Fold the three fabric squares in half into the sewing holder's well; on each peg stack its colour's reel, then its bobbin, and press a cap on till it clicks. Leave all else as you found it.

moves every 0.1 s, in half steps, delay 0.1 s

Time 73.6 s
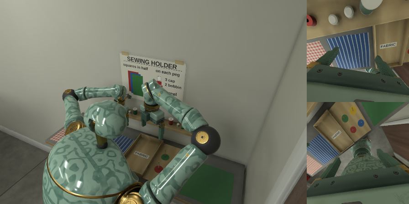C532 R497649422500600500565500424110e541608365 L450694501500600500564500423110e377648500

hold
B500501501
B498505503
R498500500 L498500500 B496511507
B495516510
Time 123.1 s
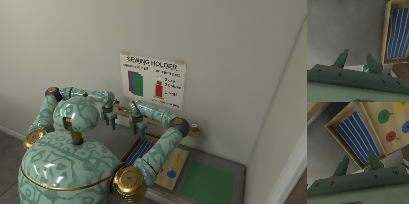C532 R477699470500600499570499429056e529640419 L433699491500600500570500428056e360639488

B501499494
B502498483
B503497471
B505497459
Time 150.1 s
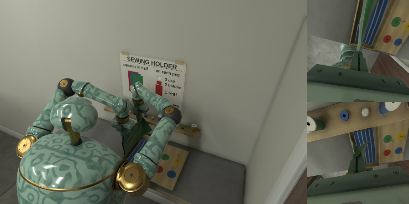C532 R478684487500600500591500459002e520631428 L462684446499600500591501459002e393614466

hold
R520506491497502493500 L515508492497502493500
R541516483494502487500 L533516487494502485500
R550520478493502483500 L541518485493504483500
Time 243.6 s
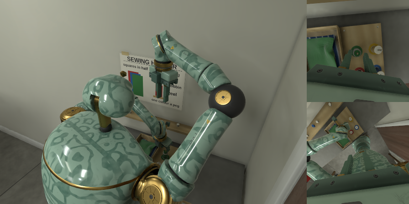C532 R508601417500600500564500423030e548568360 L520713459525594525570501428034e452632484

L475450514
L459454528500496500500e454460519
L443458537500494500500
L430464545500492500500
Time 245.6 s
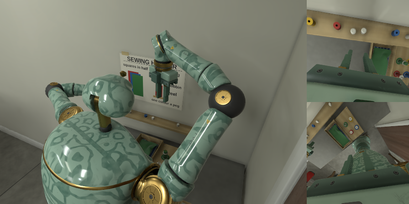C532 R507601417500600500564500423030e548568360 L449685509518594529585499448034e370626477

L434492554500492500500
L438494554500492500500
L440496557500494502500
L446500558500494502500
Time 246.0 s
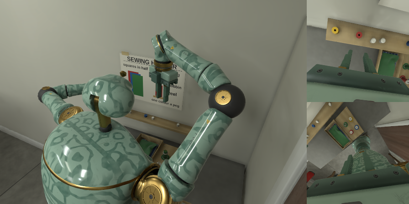C532 R507601417500600500564500423030e548568360 L436683521516594530588500452034e362629471

L452504559502494500500
L462508556
L471514550502498500500
L481514539500498500500
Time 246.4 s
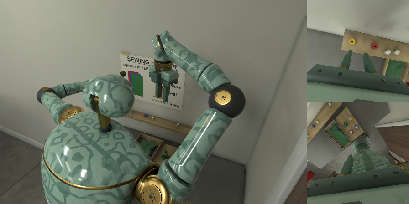C532 R507601417500600500564500423030e548568360 L426685533515594530589500455034e361629470

L488512533500498500500
L492508523
L493506515502498500500
L497502508
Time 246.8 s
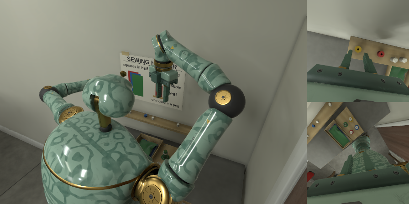C532 R508601417500600500564500423030e548568360 L424687540515594530590500456034e364629472

hold
hold
L503500505
L505502509
L505508509
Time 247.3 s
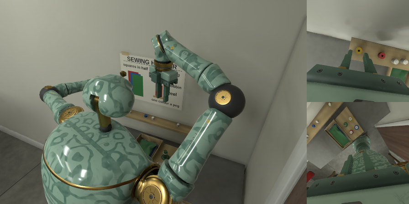C532 R508601417500600500564500423030e548568360 L424688541515594531590500457034e364628472

L503514507
L503516505
L503514505
L501512504
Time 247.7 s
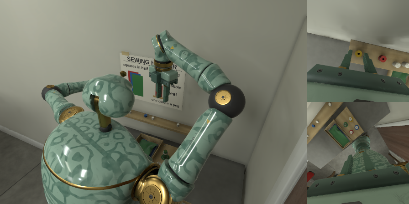C532 R508601417500600500564500423030e548568360 L425691543515594531590500457034e366628474

L502510502
hold
hold
hold
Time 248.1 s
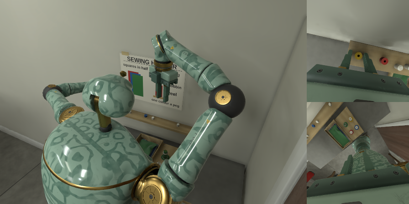C532 R508601417500600500564500423030e548568360 L425693544515594531590500457034e367628475

L500498500500500500496
hold
L500500500500500500496
hold
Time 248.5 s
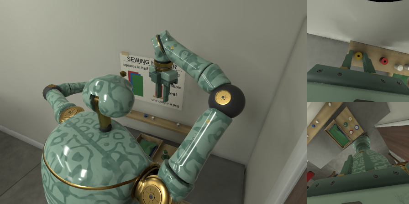C532 R508601417500600500564500423030e548568360 L425693544515594531590500457026e367628475

L500498498500500500496
hold
L500498500500500500496
hold
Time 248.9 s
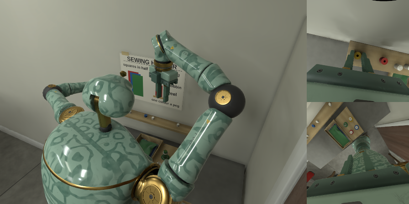C532 R508601417500600500564500423030e548568360 L425693544515594531590500457020e367628475

L500500498500500500496
hold
L498500500500500500496
hold
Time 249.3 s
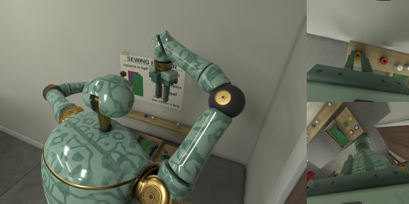C532 R508601417500600500564500423030e548568360 L425693544515594531590500457019e367628475

hold
hold
L500490498
L499482496
L497478491
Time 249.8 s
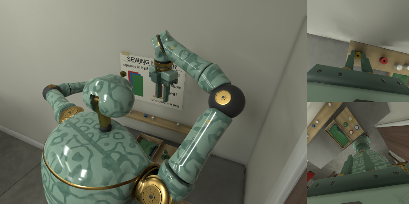C532 R508601417500600500564500423030e548568360 L425691543515594531590500457019e367628475

L497482483
L494484463
L496486442
L509492433
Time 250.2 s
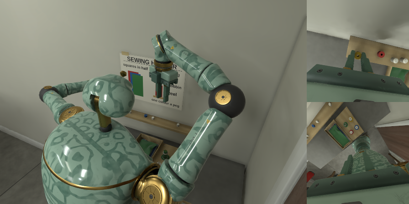C532 R508601417500600500564500423030e548568360 L424688539515594531590500457019e363629472

L528498432500502500500
L548502433500506500500
L564504436498508500500
L576506436498508500500
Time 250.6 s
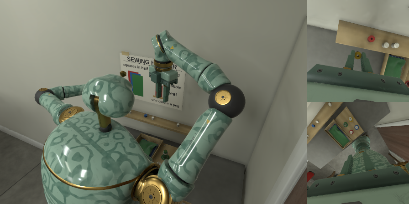C532 R508601417500600500564500423030e548568360 L431688523516594531589500454019e360630468

L586506437500510500500
L588506438500512500500
L587506442498510500500
L583508443498508500500e563484547
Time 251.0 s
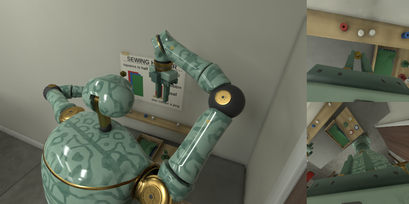C532 R508601417500600500564500423030e548568360 L449689510517594530586501448019e367628475

L580508445500508498500e568482542
L580506447500508498500e572482541
L580508447500508500500
L582508449500508500500
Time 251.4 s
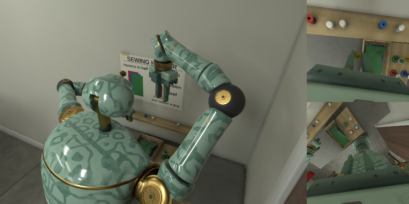C532 R507601417500600500564500423030e548568360 L466691498519594528583500444019e382625485

L582510449500508498500
L582512449498506498500
L582512449498506498500
L583512451500508500500
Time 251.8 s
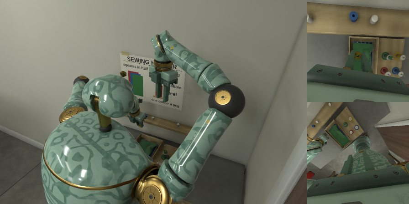C532 R507601417500600500564500423030e548568360 L483694487520594527580500440019e402623491

L583512451500508500500
L581514451500508498500
L579516451500508498500
L579516452500508498500e592506485
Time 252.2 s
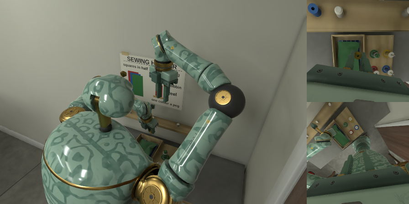C532 R508601417500600500564500423030e548568360 L501697476522594526576500435019e424624492

L579516451500506500500e588506480
L577518450500506500500e588512474
L575520450500508498500e580518471
L575524452500508498500
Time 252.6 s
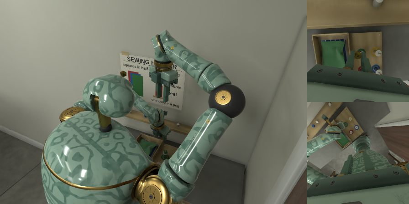C532 R508601417500600500564500423030e548568360 L518701465522594525573501432019e444625488

L571526453500508498500
L560528457500508498500
L548526466500506498500
L537522474500506500500
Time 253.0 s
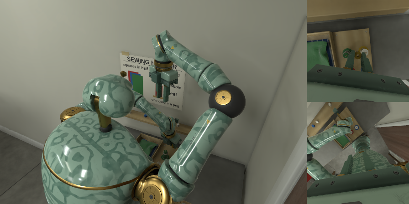C532 R508601417500600500564500423030e548568360 L532707455524594524569500428019e459631480

L526516480
L518512487
L514508490500502498500
L507504495
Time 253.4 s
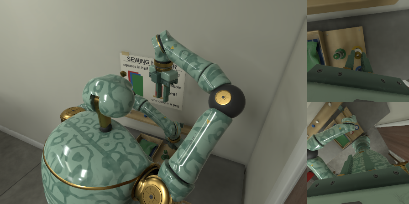C532 R508601417500600500564500423030e548568360 L538711451524594523568500427019e466634475

hold
hold
L500506500
L500512500
L500516498
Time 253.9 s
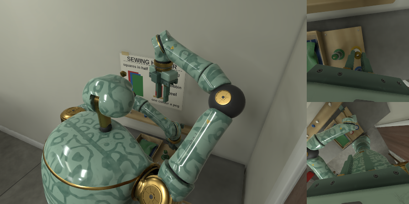C532 R508601417500600500564500423030e548568360 L538711451525594523567500426019e466636475

L502518498498500500500
L500514500
L500508500
L500504500
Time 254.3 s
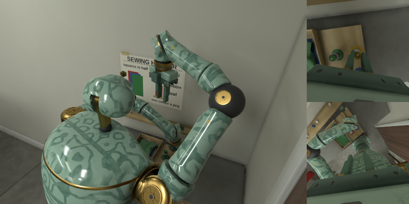C532 R508601417500600500564500423030e548568360 L539715451525594522567499426019e466638474

L500504500
L498506500
L498506500
L500508498
